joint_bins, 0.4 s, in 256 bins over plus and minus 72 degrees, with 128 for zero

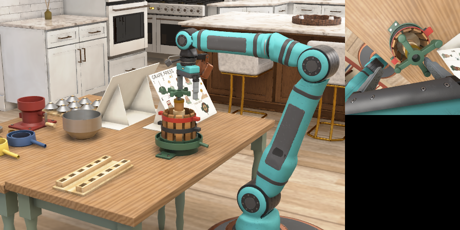R joints 14 -24 115 0 89 114, 396 -84 252, 0 1 -100, 78 -63 0, 110. Camera -358 1987 798, 35 -89 -28, -93 -37 0

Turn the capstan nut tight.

115 122 132 128 130 141 254
